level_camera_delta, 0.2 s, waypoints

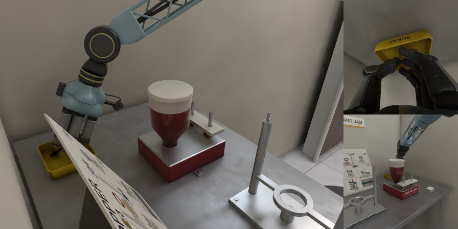R -270 422 586, -40 90 -19, 29 -7 -95, 4, tips 0 -13 175, 30 3 176, 0 14 179, -30 5 176. Camera 1268, 1 50 87, 100 -1 0

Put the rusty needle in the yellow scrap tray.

R502503501500500500496t500507497i500500500m500489496r500500500
